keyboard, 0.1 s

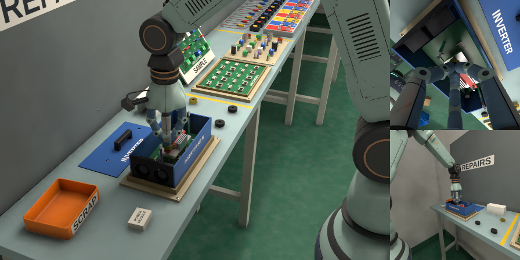R -62 528 778, 0 100 0, -5 0 100, 1, tips 0 -8 146, 7 4 146, -8 4 146. Base. Camera 613, 0 54 84, 100 0 0

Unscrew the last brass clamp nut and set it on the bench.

> q12 z7 index 1 1 1
